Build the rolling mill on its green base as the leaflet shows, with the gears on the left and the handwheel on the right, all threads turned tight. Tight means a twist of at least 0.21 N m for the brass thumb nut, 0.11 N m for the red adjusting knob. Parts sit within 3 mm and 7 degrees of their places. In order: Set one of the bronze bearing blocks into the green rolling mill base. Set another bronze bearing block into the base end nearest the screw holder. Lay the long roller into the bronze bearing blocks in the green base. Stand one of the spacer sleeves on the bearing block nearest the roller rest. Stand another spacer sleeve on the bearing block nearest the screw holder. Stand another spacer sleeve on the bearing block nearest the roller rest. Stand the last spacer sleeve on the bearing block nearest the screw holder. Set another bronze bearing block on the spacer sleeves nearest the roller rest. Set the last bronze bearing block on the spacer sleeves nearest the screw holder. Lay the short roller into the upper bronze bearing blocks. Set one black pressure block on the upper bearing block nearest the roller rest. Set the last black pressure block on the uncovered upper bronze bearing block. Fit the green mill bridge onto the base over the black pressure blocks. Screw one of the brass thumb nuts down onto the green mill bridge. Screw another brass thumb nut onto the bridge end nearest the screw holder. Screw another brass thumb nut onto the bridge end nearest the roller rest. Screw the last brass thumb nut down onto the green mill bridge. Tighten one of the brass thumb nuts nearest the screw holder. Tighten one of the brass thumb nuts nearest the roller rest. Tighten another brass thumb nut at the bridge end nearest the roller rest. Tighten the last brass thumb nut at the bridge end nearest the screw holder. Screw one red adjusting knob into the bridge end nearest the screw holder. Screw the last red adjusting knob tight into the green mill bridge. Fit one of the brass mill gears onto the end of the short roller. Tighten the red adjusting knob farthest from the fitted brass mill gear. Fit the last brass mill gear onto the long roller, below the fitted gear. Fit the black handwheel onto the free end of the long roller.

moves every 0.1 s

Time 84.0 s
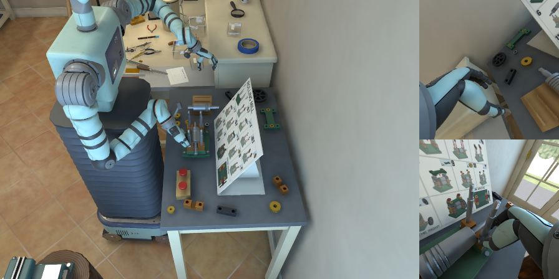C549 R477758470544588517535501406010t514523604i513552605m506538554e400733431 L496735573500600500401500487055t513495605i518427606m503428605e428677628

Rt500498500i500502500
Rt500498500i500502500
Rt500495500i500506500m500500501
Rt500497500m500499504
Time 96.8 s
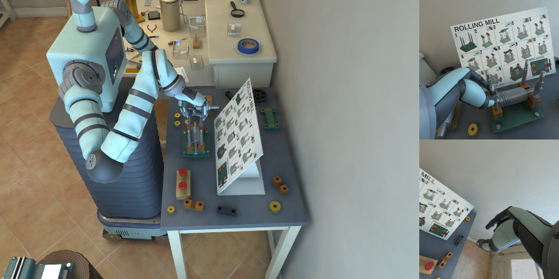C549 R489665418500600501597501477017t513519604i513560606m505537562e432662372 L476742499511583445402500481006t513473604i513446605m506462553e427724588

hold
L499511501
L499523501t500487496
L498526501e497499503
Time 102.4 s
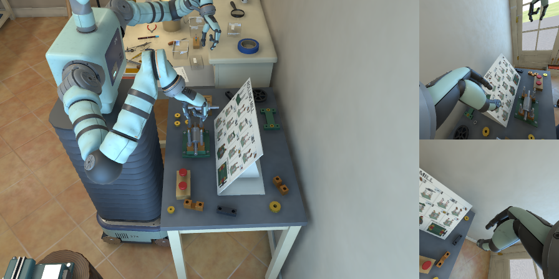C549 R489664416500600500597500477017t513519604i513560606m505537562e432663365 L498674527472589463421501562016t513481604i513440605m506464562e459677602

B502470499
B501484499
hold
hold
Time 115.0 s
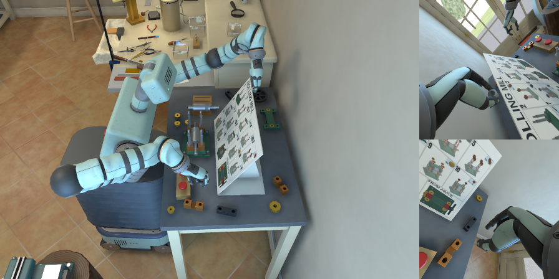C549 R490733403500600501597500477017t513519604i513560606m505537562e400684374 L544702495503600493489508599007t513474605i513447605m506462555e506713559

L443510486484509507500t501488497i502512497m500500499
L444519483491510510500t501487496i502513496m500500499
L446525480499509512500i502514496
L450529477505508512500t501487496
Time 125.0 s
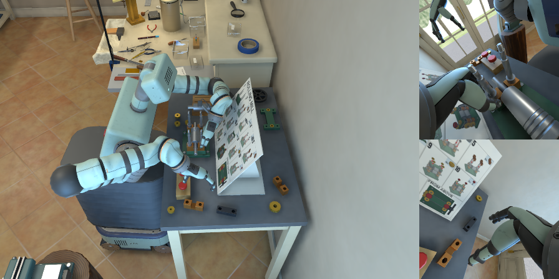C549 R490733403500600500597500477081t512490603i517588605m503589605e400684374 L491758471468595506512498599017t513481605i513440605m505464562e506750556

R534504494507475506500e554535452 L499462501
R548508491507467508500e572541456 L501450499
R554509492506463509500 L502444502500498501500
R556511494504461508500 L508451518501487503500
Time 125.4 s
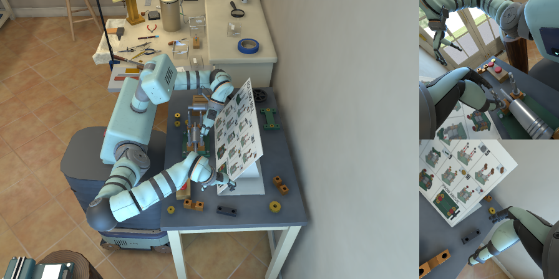C549 R509736400485599508596513525081t512490603i517588605m503589605e429703355 L492737472468594505511498599017t513481605i513440605m505464562e509734555

R557512496502462505500 L516464535502473504500
R556513500500464501500 L519476548503464502500e480478556
R555514502499465497500 L519483556505459500500e470476561
R552516505500467490500 L515484558509457497500e463470557
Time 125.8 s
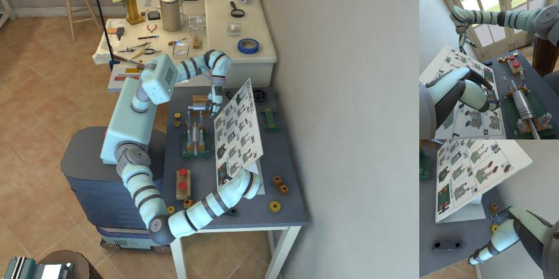C549 R534743398479598499567515573081t512490603i517588605m503589605e466726359 L500726491465593492460493591017t513481605i513440605m505464562e500721578

R550518508502469484500 L510484557512458493500e458464547
R547520513504469479500 L504485555514459491500
R543521520505468475500 L499488555515460492500
R537519528504467475500 L494492553513461492500
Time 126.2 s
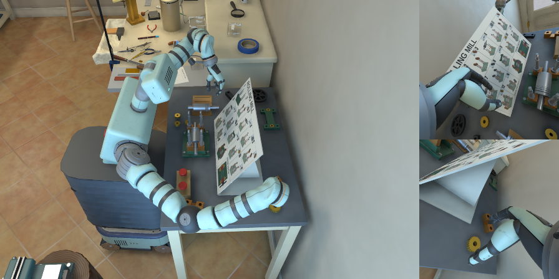C549 R554751403503600501531498595081t512490603i517588605m503589605e484738374 L503721512480598492417487554017t513481605i513440605m505464562e479705597

R530517535502466477500 L489496549510463491500
R522513537499467481500 L487499541507468492500
R515511535498470484500 L487501531505475493500
R509510529498476487500 L490501520504483495500
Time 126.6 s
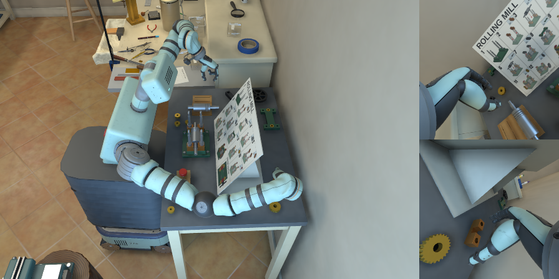C549 R568759420532594514473494596081t512490603i517588605m503589605e495742390 L499720534496600497400496498017t513481605i513440605m505464562e463700604

R505509521498483490500 L493501512503489497500
R502506512498490494500 L496500505502495498500
R500504505499496498500
R499501501500499499500
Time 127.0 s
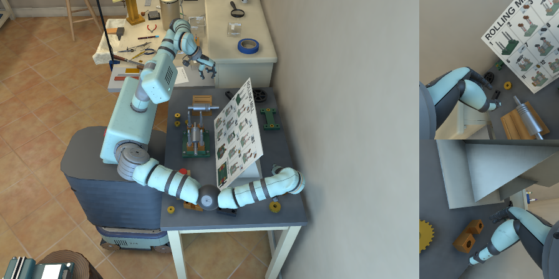C549 R571763427538591518456500590081t512490603i517588605m503589605e498743396 L497721537500600500401500488017t513481605i513440605m505464562e461699605

hold
hold
hold
hold
R497498498 L498498498
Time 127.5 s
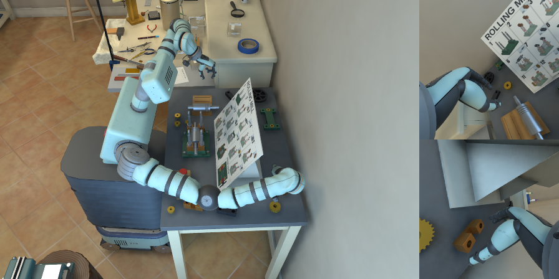C549 R571763427538591518456500590081t512490603i517588605m503589605e498743396 L497721537500600500401500488017t513481605i513440605m505464562e461699605

hold
hold
hold
hold
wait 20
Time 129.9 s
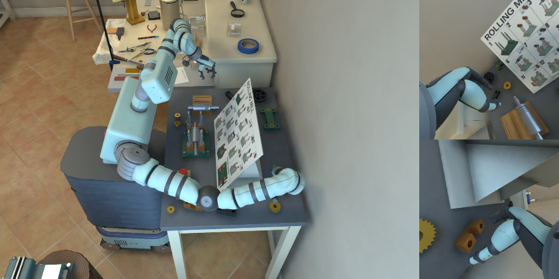C549 R570763427538591518456500590081t512490603i517588605m503589605e497743395 L497721537500600500401500488017t513481605i513440605m505464562e461699605

R498508500
R498517500500499499500
R498518500
R498514500
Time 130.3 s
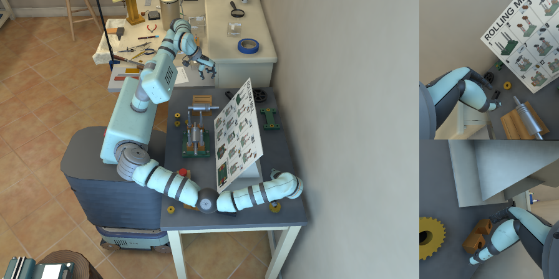C549 R570770427539590519456500590081t512490603i517588605m503589605e497747395 L497721537499600500401499488017t513481605i513440605m505464562e461699605

R498509500
R498504500
R499501500
hold
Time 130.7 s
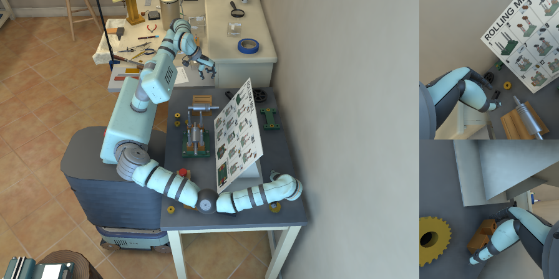C549 R570772427539590519455500590081t512490603i518589604m503589605e496749395 L497721537500600500401500488017t513481605i513440605m505464562e461699605

hold
hold
hold
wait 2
Rt500510501i500495501m500495500
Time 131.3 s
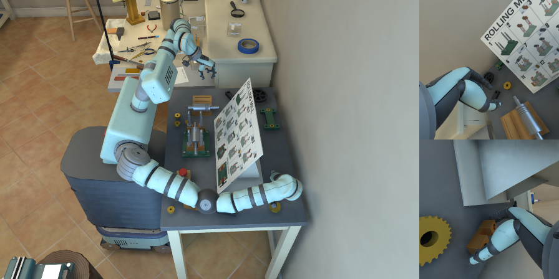C549 R570772427539590519455500590081t512490603i518588604m503589605e496749395 L497721537500600500401500488017t513481605i513440605m505464562e461699605

hold
Rt500509501i501500500m500495500
Rt500501501i500503499m500495500
Rm500495500
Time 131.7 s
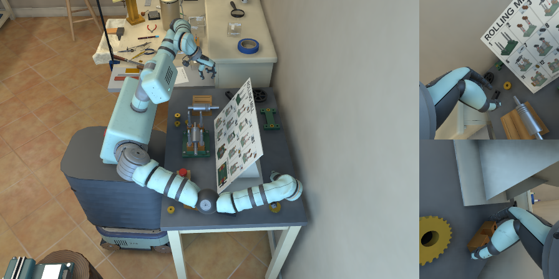C549 R570772427539590519455500590074t513497604i518585606m503584605e496749395 L497721537500600500401500488017t513481605i513440605m505464562e461699605

Rt500505501i500501500m500499501
Rt500518501i500494502m500497501
Rt501529499i499487502m500493500
Rt501530498i499483503m501489500
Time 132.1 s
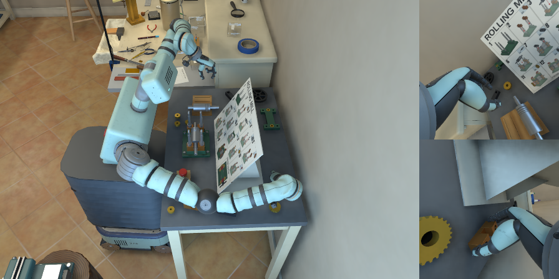C549 R570772426539590519456500590068t513502605i518581607m502585605e496749395 L497721537500600500401500488017t513481605i513440605m505464562e461699605

Ri499487502m501485500
Ri499489501m502483499
Ri498494500m502480499
R498498500501500500500i498498500
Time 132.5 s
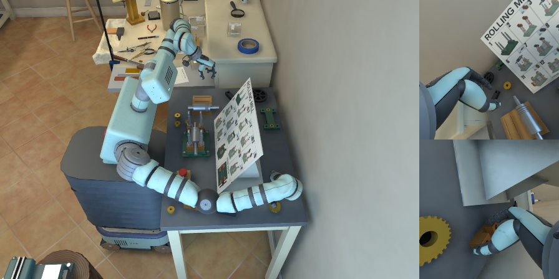C549 R570772427539590519455501590061t513505605i519571608m501587605e496749396 L497721537500600500401500488017t513481605i513440605m505464562e461699605

hold
Rt501525497i498501500m503479499
Rt500514500i499501500m502488501
Rt500501500i500499500m500499500
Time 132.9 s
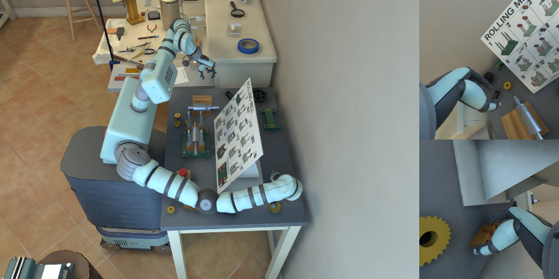C549 R570772427538590519455500590063t512505605i519572608m501588605e496749396 L497721537500600500401499488017t513481605i513440605m505464562e461699605

Rt500499500i500499500m500501500
Rt500498500i500501500m500501500
Rt500498500m500501500
Rt500498500
Rt500490499i499507499m501500500
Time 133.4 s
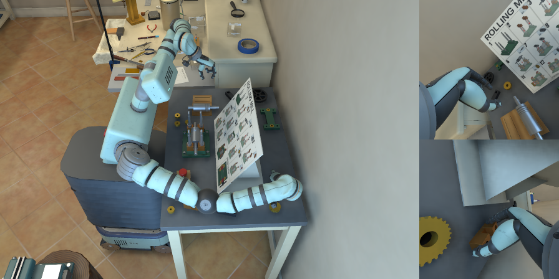C549 R570772427538590519455500590067t512502605i519573608m501590605e496749395 L497721537500600500401500488017t513481605i513440605m505464562e461699605

Rt500489498i499511497m502500500
Rt500491498i499512497
Ri500510497
hold
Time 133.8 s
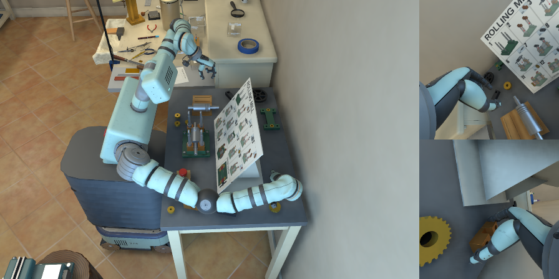C549 R570772427538590519455500590081t512491603i518583606m503590605e496749395 L497721537500600500401499488017t513481605i513440605m505464562e461699605

Ri500506498
Ri500505498
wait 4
Ri500504499
hold
hold
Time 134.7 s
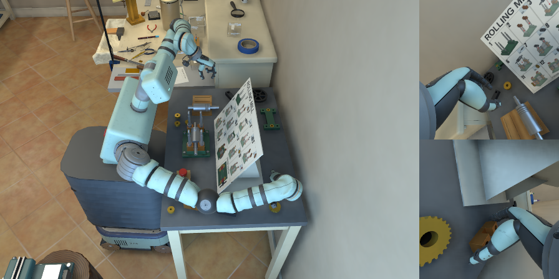C549 R570772427538590519455500590081t512490603i518588605m503590605e496749395 L497721537500600500401500488017t513481605i513440605m505464562e461699605

hold
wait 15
R498481500
R498465500
R499470500
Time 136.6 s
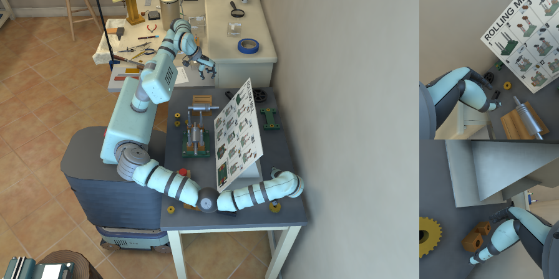C549 R570765427538590519455500590081t512490603i518588604m503590605e497745395 L497721537500600500401500488017t513481605i513440605m505464562e461699605

R499484500500501500500
R498496500
R498503500500499500500
R498503499
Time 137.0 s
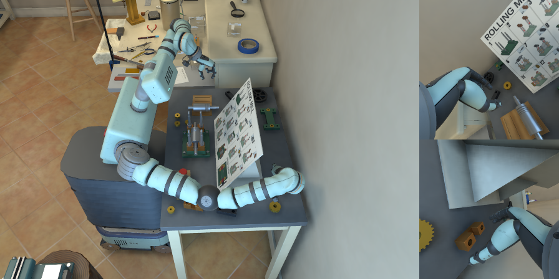C549 R570762427538590519456500590081t512490603i518588604m503590605e498743396 L497721537499600500401499488017t513481605i513440605m505464562e461699605

hold
hold
hold
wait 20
R500507504500508499500
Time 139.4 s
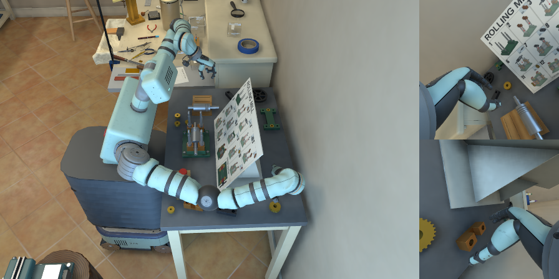C549 R570763427538590519455500589081t512490603i518588604m503590605e497743396 L497721537500600500401500488017t513481605i513440605m505464562e461699605

R501516508500514499500
R500518505501510500500
R499515501501504500500
R499510500
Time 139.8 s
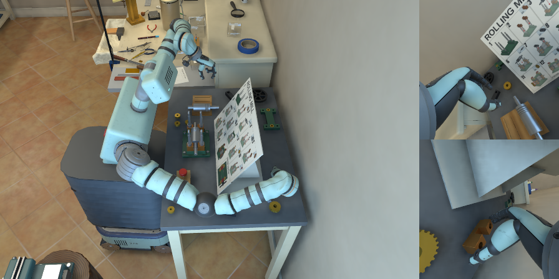C549 R571770429541590514469500595081t512490603i518589604m503590605e495751393 L497721537499600500401499488017t513481605i513440605m505464562e461699605

R498505501
R498502500
hold
hold
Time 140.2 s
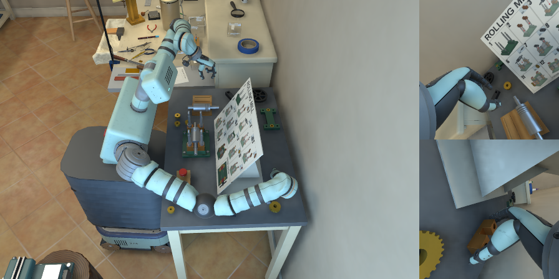C549 R571772429541590514469500595081t512490603i518589604m503590605e494752393 L497721537500600500401500488017t513481605i513440605m505464562e461699605

R499498500
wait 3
R498498500500501500500
Rt500510501m500495500
hold
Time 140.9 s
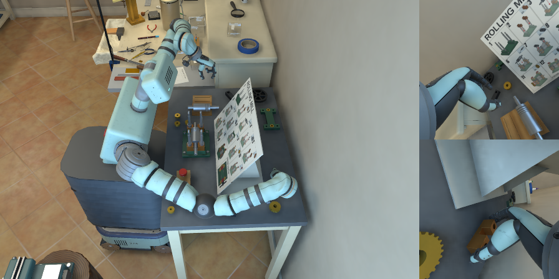C549 R571772429541590514469500595081t512495604i518589604m503587605e494752393 L497721537500600500401499488017t513481605i513440605m505464562e461699605

Rm500494500
Rt500501500m500494500
R499498500m500494500
Rt500508501i500496501m500498500
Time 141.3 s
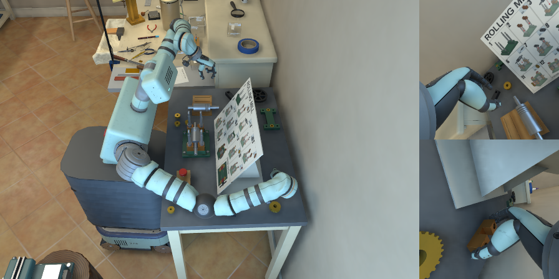C549 R571772429541590514469500595076t513497604i518589604m503583605e494752393 L497721537500600500401500488017t513481605i513440605m505464562e461699605

Rt501521501i500489503m500496501
Rt501531498i499484503m501492500
Rt501532497i499486502m501489500
Rm501484500
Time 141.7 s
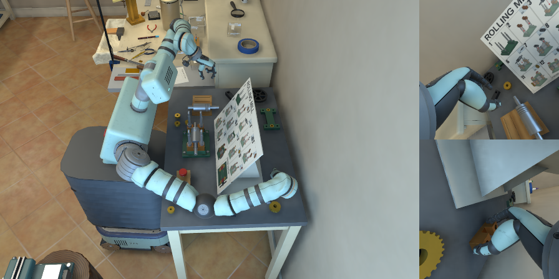C549 R571772428541590514469500595063t513506605i519574608m502588605e494752393 L497721537500600500401500488017t513481605i513440605m505464562e461699605

Rt501528496m502477499
Ri498499500m502476499
Ri498501500m503475499
Rt501514499i499501500m502487501
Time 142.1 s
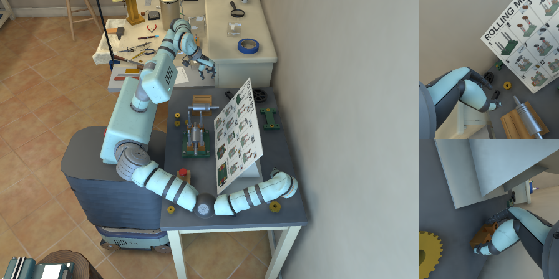C549 R571772429541590513469500595061t513506605i518572608m501588605e494752393 L497721537500600500401499488017t513481605i513440605m505464562e461699605

Rt499500500i500499500m501500500
Rt500499500i501500500m500501500
Rt500498500i500501500m500501500
Rt500498500
Rt500498500
Rt500491499i499506499m501499500
